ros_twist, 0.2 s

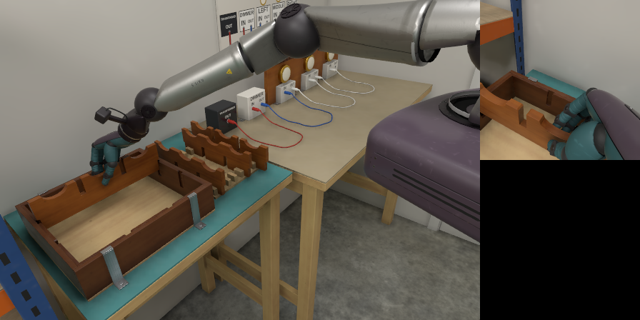R 641 493 104, -17 41 -90, 91 42 2, 8, tips 15 32 124, 21 56 126, 4 55 125, -12 53 122, -27 51 109. Camera -140 521 549, 76 -41 -51, -50 -86 -6

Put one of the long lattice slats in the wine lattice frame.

twist: {linear: {x: -0.003, y: -0.001, z: -0.025}, angular: {x: 0.00, y: 0.00, z: 0.00}}
gripper: {position: 0.000}
thumb: {thumb_x: 0.000, thumb_y: 0.000, thumb_z: 0.000}
index: {index_x: 0.000, index_y: 0.000, index_z: 0.000}
middle: {middle_x: 0.000, middle_y: 0.000, middle_z: 0.000}
ring: {ring_x: 0.000, ring_y: 0.000, ring_z: 0.000}
little: {little_x: 0.000, little_y: 0.000, little_z: 0.000}
